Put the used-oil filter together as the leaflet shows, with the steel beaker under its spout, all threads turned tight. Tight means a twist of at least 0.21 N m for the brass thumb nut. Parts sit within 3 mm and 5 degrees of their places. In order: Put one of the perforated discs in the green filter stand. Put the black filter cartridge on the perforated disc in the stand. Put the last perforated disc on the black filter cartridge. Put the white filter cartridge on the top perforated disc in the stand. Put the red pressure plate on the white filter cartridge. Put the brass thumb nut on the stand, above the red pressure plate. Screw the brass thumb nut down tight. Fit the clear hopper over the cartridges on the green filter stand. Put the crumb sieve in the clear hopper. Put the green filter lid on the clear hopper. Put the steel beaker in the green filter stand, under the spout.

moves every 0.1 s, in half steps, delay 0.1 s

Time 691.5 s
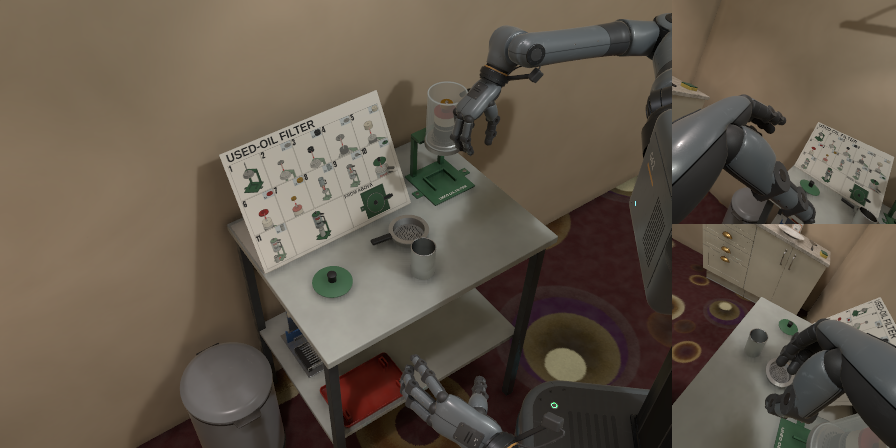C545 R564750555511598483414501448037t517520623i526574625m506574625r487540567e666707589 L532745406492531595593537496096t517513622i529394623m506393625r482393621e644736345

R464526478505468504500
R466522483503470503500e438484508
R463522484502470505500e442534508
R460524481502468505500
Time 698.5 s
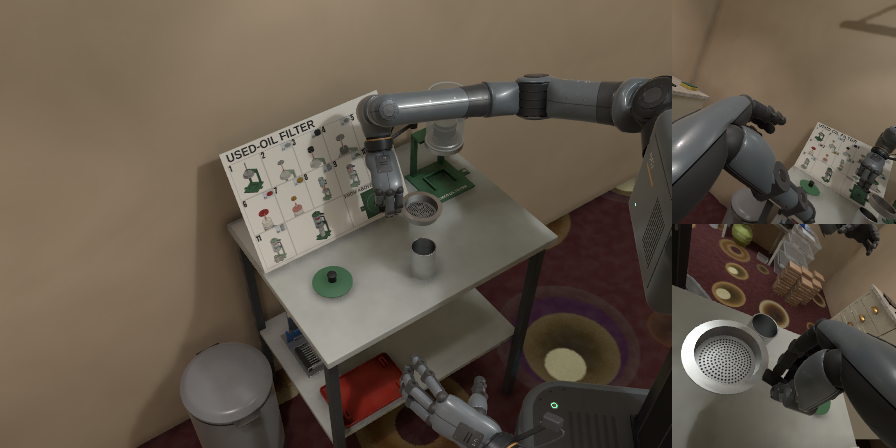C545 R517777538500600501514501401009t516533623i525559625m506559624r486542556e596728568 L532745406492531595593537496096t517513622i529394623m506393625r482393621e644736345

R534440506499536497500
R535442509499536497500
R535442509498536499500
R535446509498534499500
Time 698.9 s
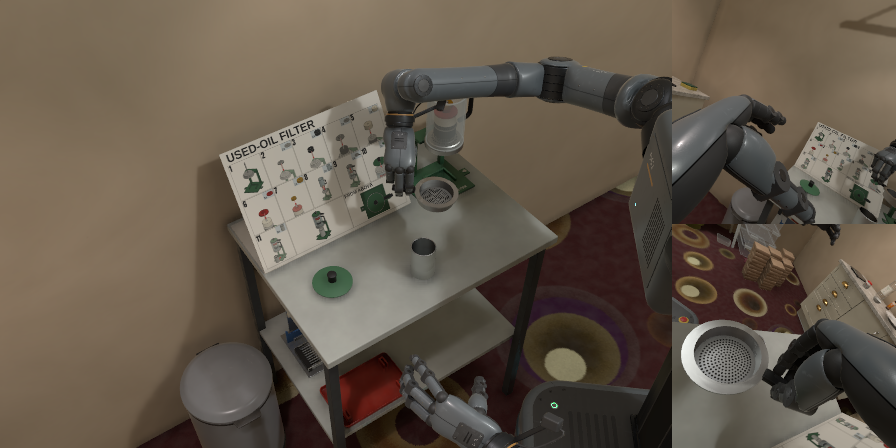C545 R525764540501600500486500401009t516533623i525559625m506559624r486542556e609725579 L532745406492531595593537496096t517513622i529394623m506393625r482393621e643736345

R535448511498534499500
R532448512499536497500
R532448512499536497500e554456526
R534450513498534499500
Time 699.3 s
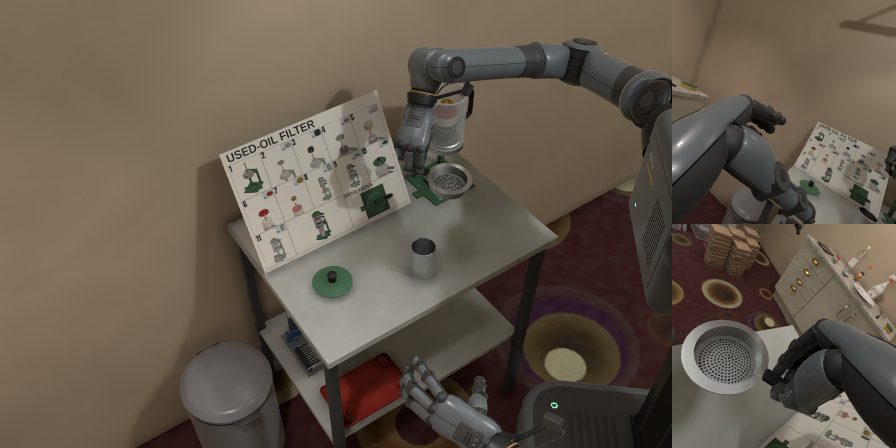C545 R532752542502600500459500409009t516533623i525559625m506559624r486542556e622719587 L532745406492531595593537496096t517513622i529394623m506393625r482393621e643736345

R536450513498534499500
R533450514498536499500
R533452514498536499500
R533454514498534499500
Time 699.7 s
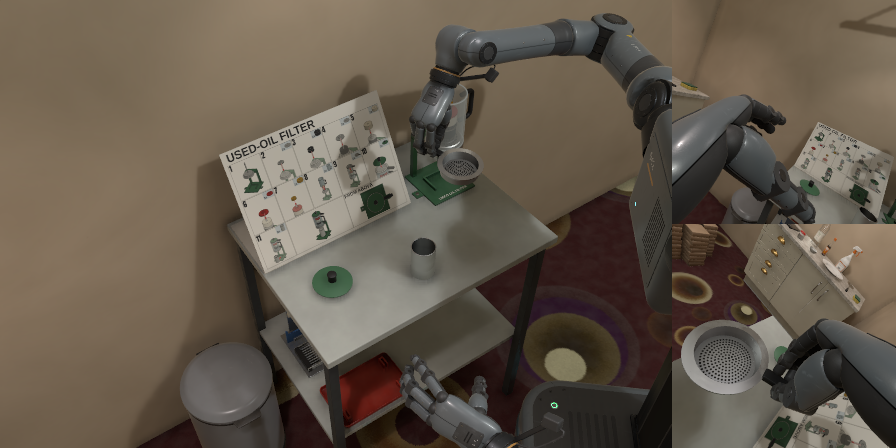C545 R539741546501600498436500423009t516533623i525559625m506559624r486542556e635708591 L532745406492531595593537496096t517513622i529394623m506393625r482393621e644736345

R532454516498534499500
R533454514498534499500e557454494
R533456514499534497500e549500497
R533456519498534499500e539532500
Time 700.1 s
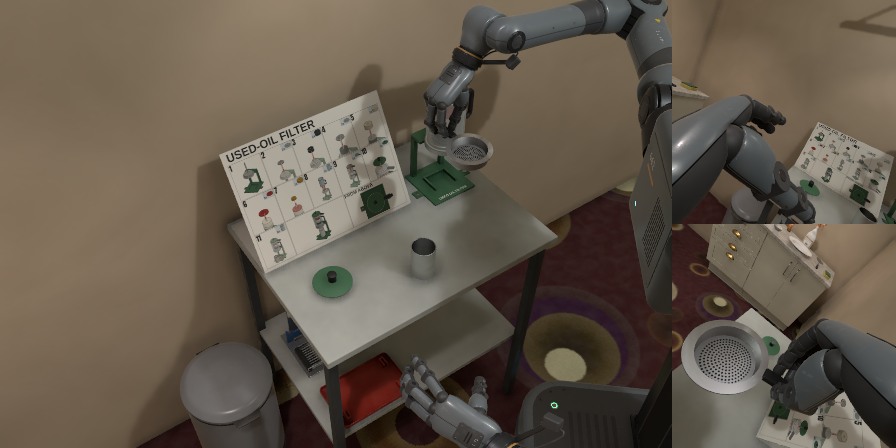C545 R547731549501600497418499443009t516533623i525559625m506559624r486542556e649694591 L532745406492531595593537496096t517513622i529394623m506393625r482393621e643736345

R532454522498534499500
R531454524498536499500
R533456525500536500500
R532456527500536500500
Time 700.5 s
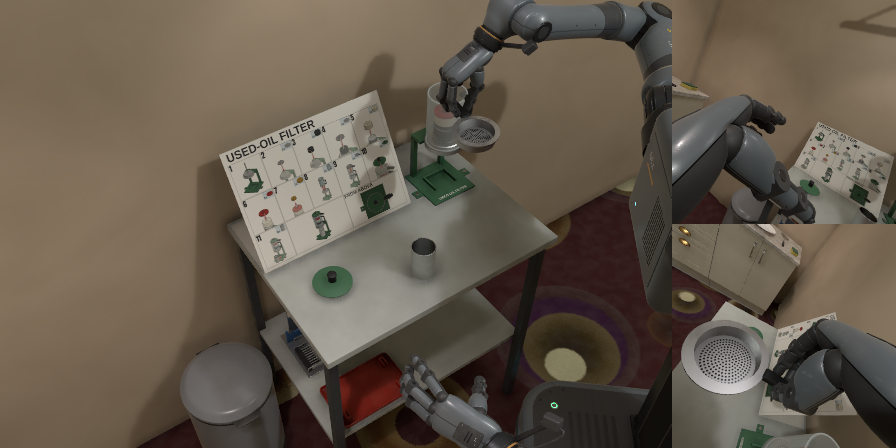C545 R554721554500600495405499468009t516533623i525559625m506559624r486542556e656702591 L532745406492531595593537496096t517513622i529394623m506393625r482393621e644736345

R531456529498536499500
R530458531498534499500
R531460533500534500500
R531462535500534500500
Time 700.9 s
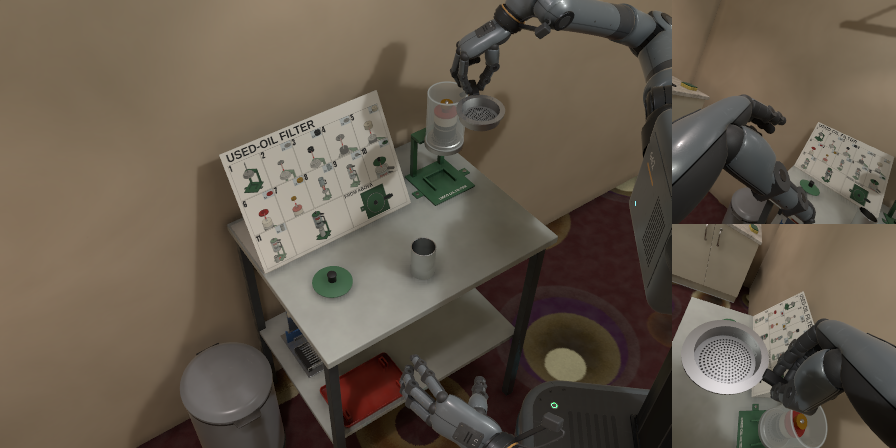C545 R561712561499600495400498495009t516533623i525559625m506559624r486542556e660708590 L532745406492531595593537496096t517513622i529394623m506393625r482393621e644736345

R528462541498536499500t507537481i498479490m500483491r500501500
R526466546498536499500
R524472550500536500500
R522478555500536500500e510496498
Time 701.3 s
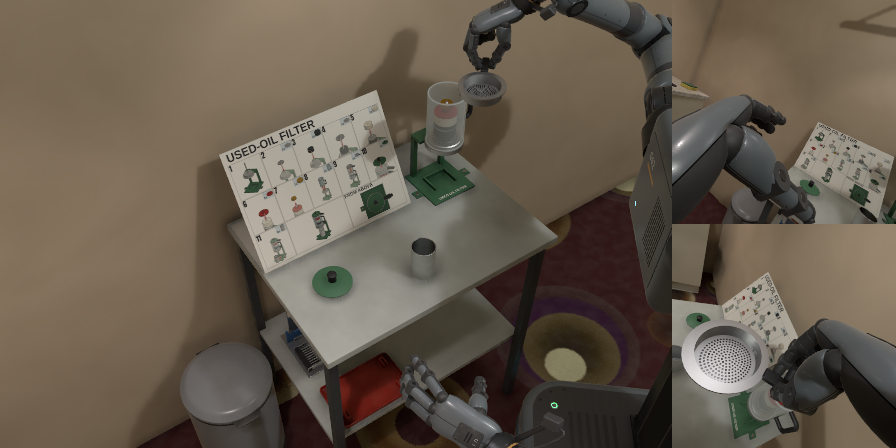C545 R567704570497600494403498522009t517533623i525559625m506559624r486543556e662710589 L532745406492531595593537496096t517513622i529394623m506393625r482393621e644736345

R517484557500534500500e510492498
R510496561500534500500e510496498
R504508565500534500500
R496520564500534500500
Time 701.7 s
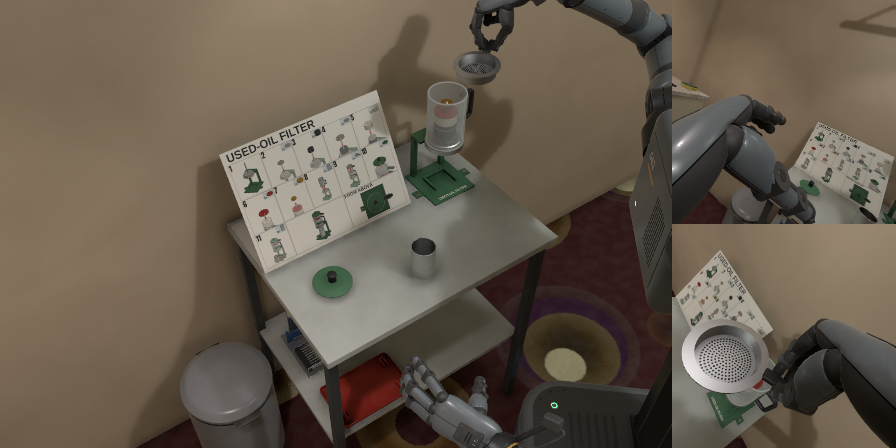C545 R570703584496600495412498548009t517533623i525559625m506559624r486543556e665709589 L532745406492531595593537496096t517513622i529394623m506393625r482393621e644736345

R490532559499536502500
R486546553499536502500
R485556546500536500500
R487566534500534500500
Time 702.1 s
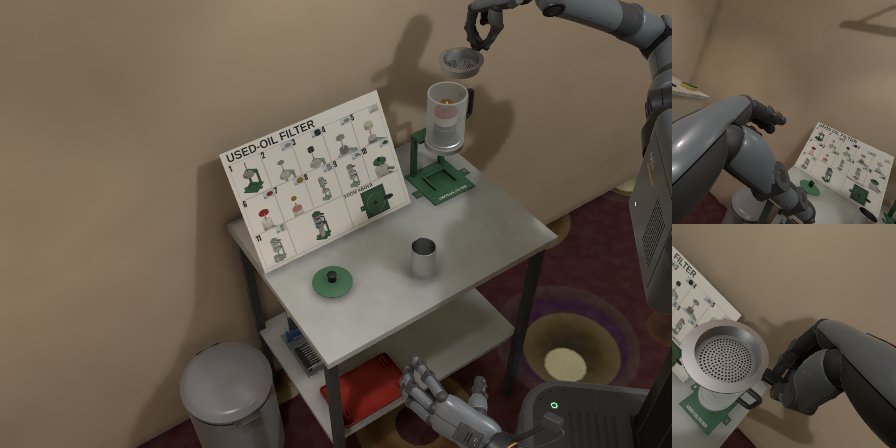C545 R568711597494600496428499570009t517533623i525559625m506559624r486543556e667709588 L532745406492531595593537496096t517513622i529394623m506393625r482393621e644736345

R490574524501532503500
R493564512501520503500
R498548504
R500528500
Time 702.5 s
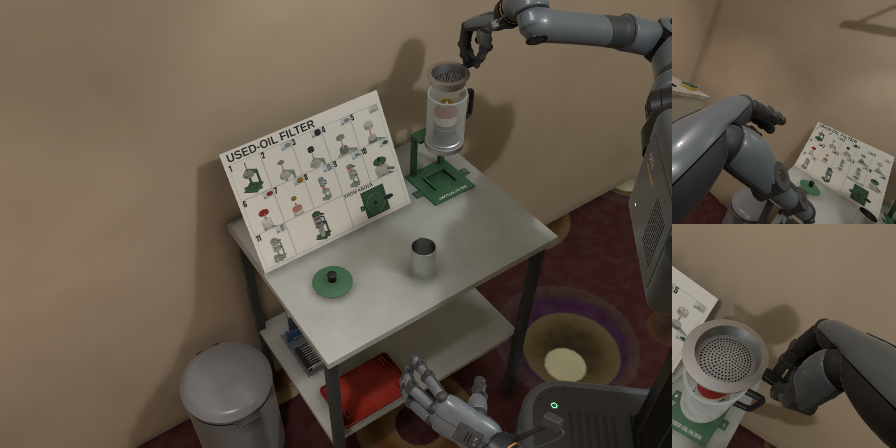C545 R566725601493600497443498582009t517533623i525559625m506559624r486543556e668710588 L532745406492531595593537496096t517513622i529394623m506393625r482393621e644736345

hold
hold
R501498498
hold
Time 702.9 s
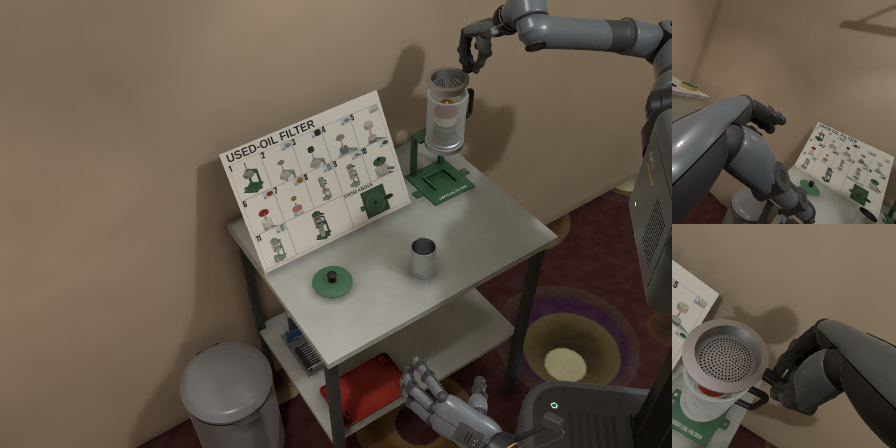C545 R566728601493600497443498582009t517533623i525559625m506559624r486543556e669711587 L532745406492531595593537496096t517513622i529394623m506393625r482393621e644736345

R503506499499502502500
R503514499499504502500
R503516499500504500500
R502516501
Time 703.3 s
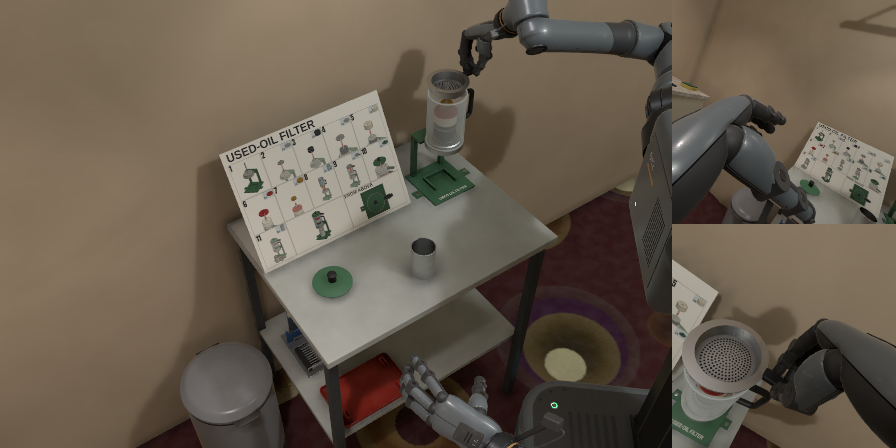C545 R566730601492600497445498583009t517533623i525559625m506559624r486543556e670712587 L532745406492531595593537496096t517513622i529394623m506393625r482393621e644736345

R500516500
R500512500
R502506501
hold
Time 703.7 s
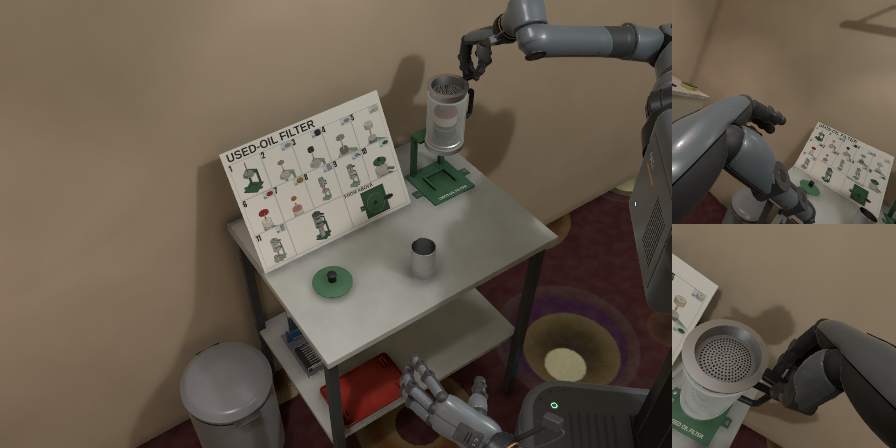C545 R566733601492600498445498583009t517533623i525559625m506559624r486543556e671713587 L532745406492531595593537496096t517513622i529394623m506393625r482393621e644736345

hold
hold
R498506499
R498512499500498500500
R500512500t506536482m500483492
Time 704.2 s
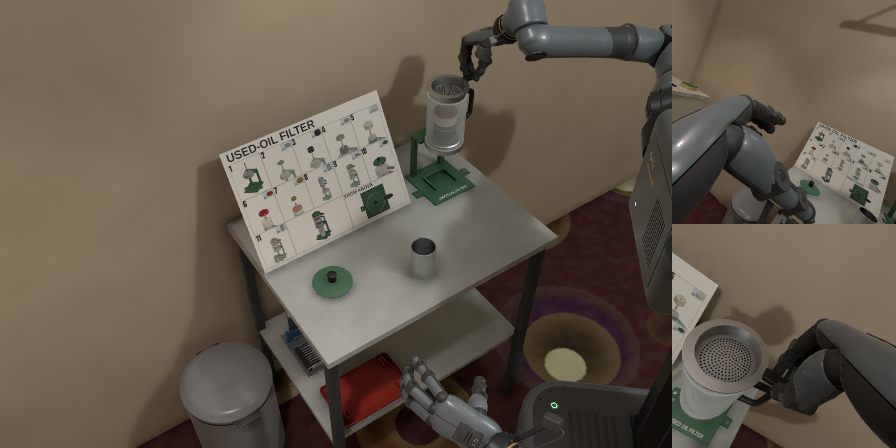C545 R566733601492600497445498583009t517533623i525559625m506559624r486543556e671713587 L532745406492531595593537496096t517513622i529394623m506393625r482393621e644736345

R500512500
R500510500
R500508500
R500506500
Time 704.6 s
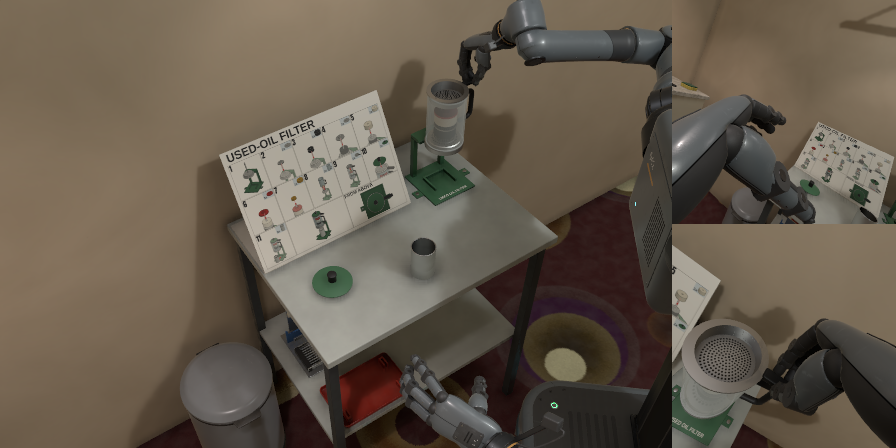C545 R566736601493600498444498583009t517533623i525559625m506559625r486543556e672714586 L532745406492531595593537496096t517513622i529394623m506393625r482393621e644736345

hold
hold
R498500499502502496500
R496498498504504491500
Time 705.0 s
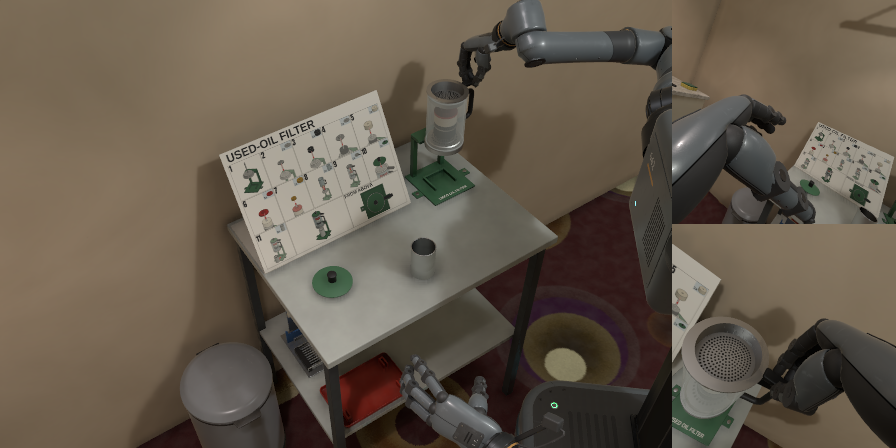C545 R566737601492600497444498583009t517533623i525559625m506559625r486543556e672714586 L532745406492531595593537496096t517513622i529394623m506393625r482393621e644736345

hold
hold
hold
hold
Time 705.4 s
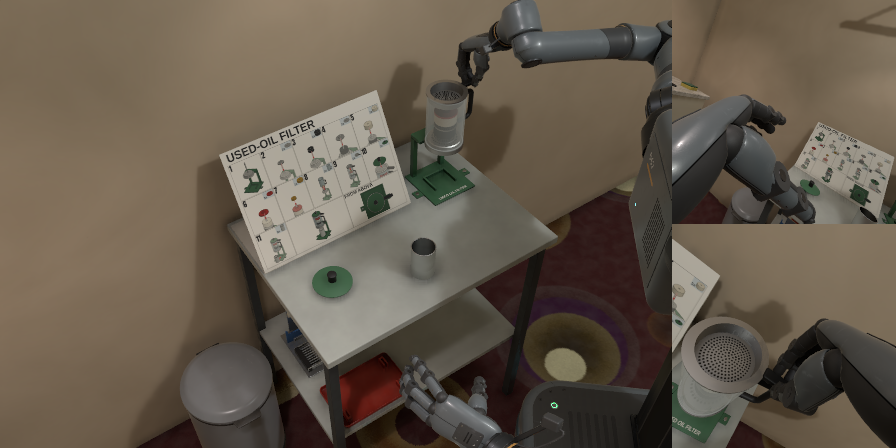C545 R566737601497600499445499584009t517533623i525559625m506559625r486543556e670711587 L532745406492531595593537496096t517513622i529394623m506393625r482393621e644736345

hold
R497500503500492500500
R495498507500486500500
R496498509500484500500
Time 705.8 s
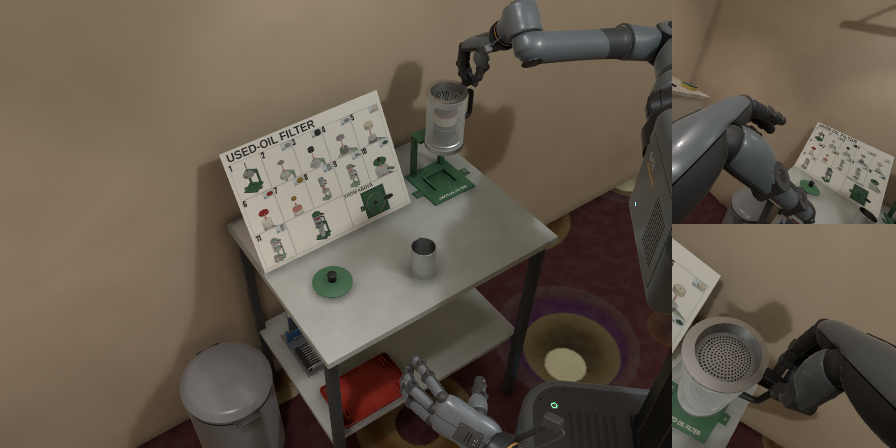C545 R566737601496600499443499582009t517533623i525559625m506559625r486543556e670712587 L532745406492531595593537496096t517513622i529394623m506393625r482393621e644736345

R496500509500484500500
R498500504500490500500
hold
R500500500
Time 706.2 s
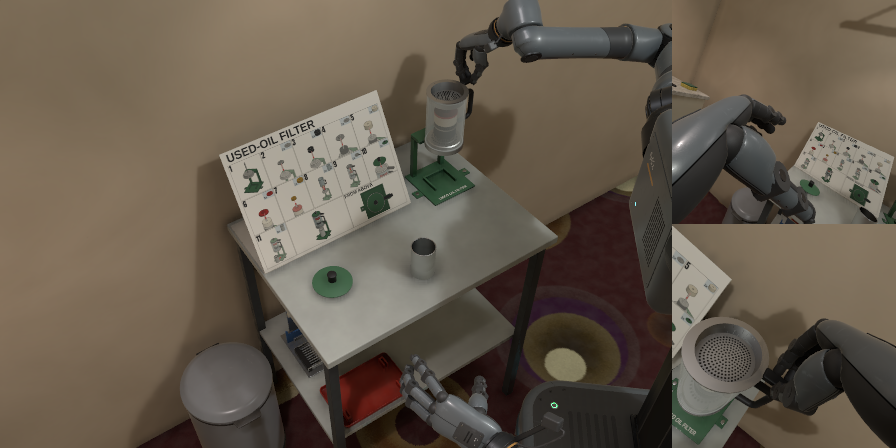C545 R565736603497600499435499576009t517533623i525559625m506559625r486543556e671713587 L532745406492531595593537496096t517513622i529394623m506393625r482393621e644736345

hold
Rt504528488i499484493m500487493
Rt501510497i500494498m500495498
Rt500499500i500501500m500501500
Rt500499500i500501500m500501500
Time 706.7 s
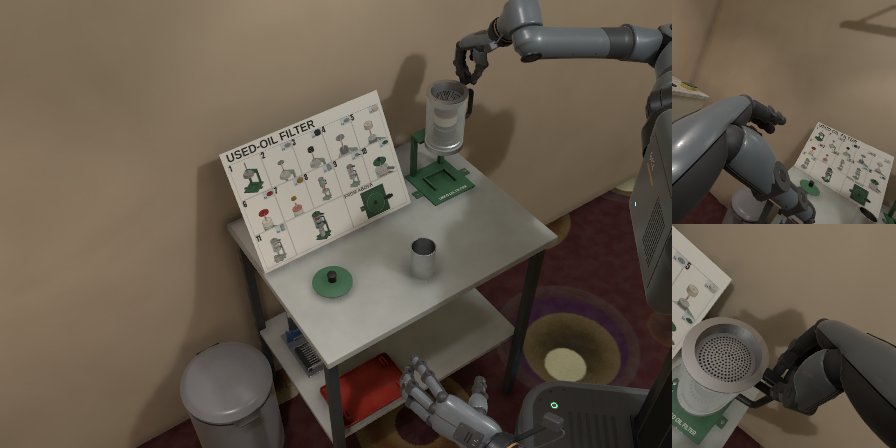C545 R565737603497600499435499576010t517533623i525560625m506559625r486543556e671713587 L532745406492531595593537496096t517513622i529394623m506393625r482393621e644736345

Rt500499500i500502500m500502500
Rt500499500i500502500m500502500
Rt500495500i501505500m500506500r500499502
Rt500489500i501510500m500511500r500499505
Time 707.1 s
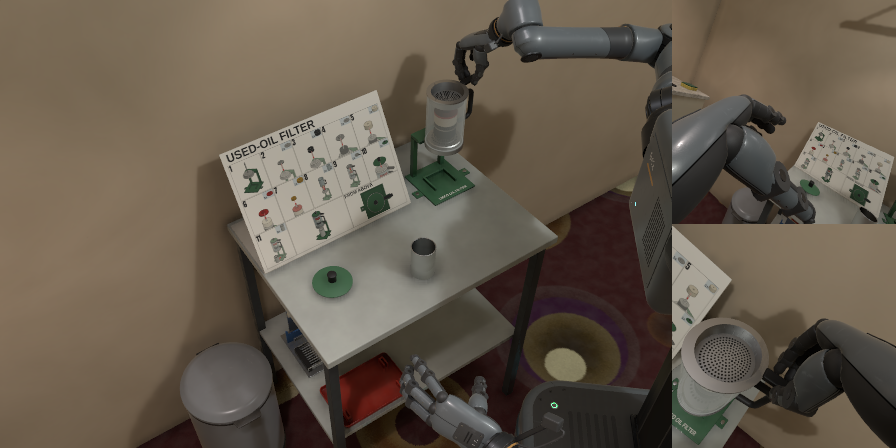C545 R565736603497600499435499576016t516530623i525562625m506562625r486543556e671713587 L532745406492531595593537496096t517513622i529394623m506393625r482393621e644736345

Rt500492500m500509500r500499505
Rr500499505
Rr500499505
Rr500499504
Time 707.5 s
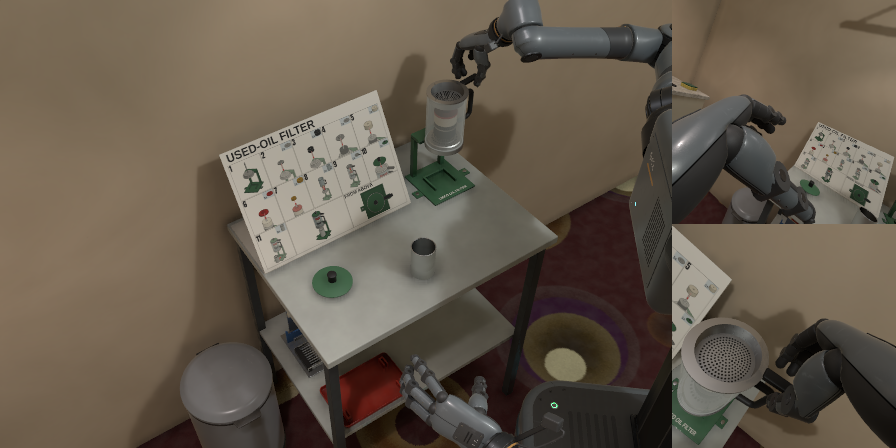C545 R565737603497600499435499576034t516522623i526572625m506572625r487541562e671713587 L532745406492531595593537496096t517513622i529394623m506393625r482393621e644736345

R500502500r500499503
R502512501495500507500t500501500r500499502
R504522502487500514500
R503528503483500519500
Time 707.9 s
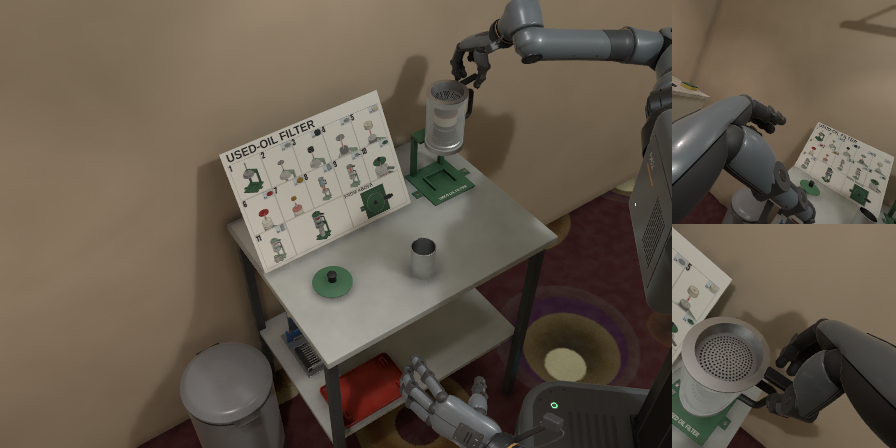C545 R565738602493600496435499576034t516522623i526572625m506572625r487540566e672715586 L532745406492531595593537496096t517513622i529394623m506393625r482393621e644736345

R503530503483500519500
R503528503484502517500
R503524503487502516500
R502514501
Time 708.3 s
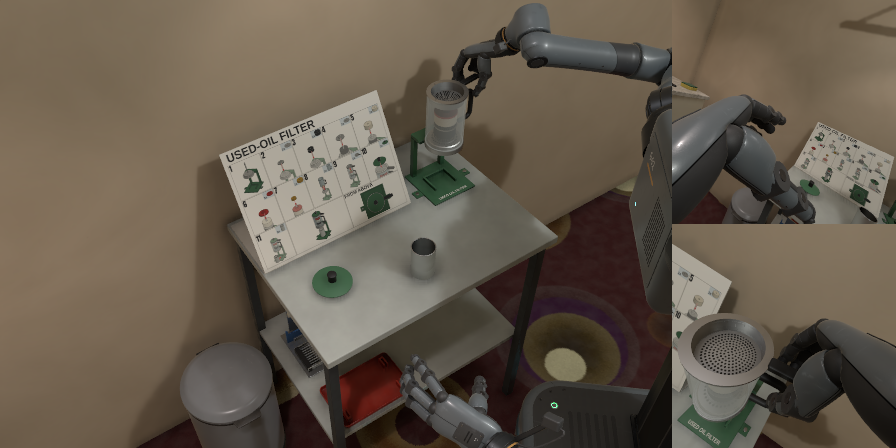C545 R565744603480597484436500577033t516522623i526572625m506572625r487540567e677724582 L532745406492531595593537496096t517513622i529394623m506393625r482393621e644736345

R502504501
R500500500500500500500
hold
Rt500503500i500496500m500496500
Rt500505500i499494500m500494500
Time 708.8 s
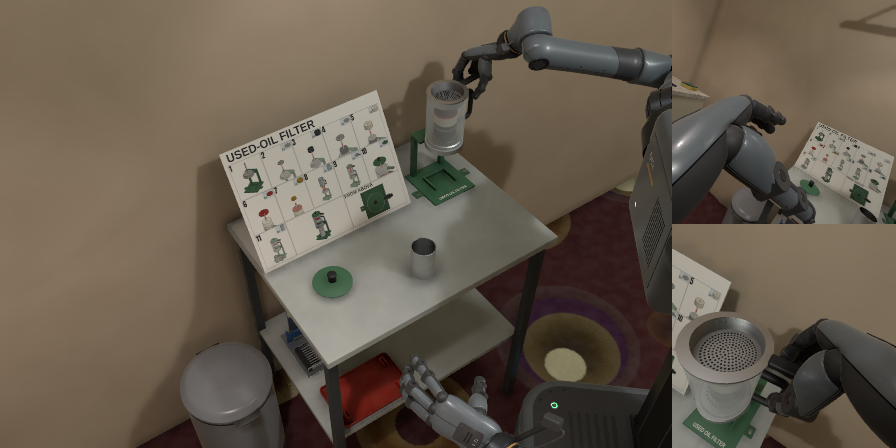C545 R565746603477596482436499577033t516522623i526572625m506572625r487540567e678727580 L532745406492531595593537496096t517513622i529394623m506393625r482393621e644736345

hold
Rt500504500i499494500m500494500
Rt500504500i499494500m500494500
Ri499494500m500494500
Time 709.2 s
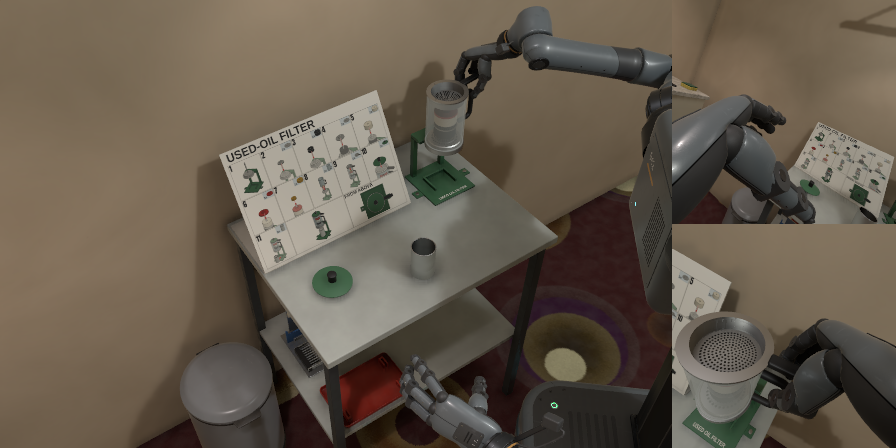C545 R565746603477596482436499577021t517527623i525565625m506565625r487540567e678727580 L532745406492531595593537496096t517513622i529394623m506393625r482393621e644736345

Rt500504500i499494499m500494499
Rt500504500
Rt500504500i500497500m500497500
Rt501500500i500501500m500499500
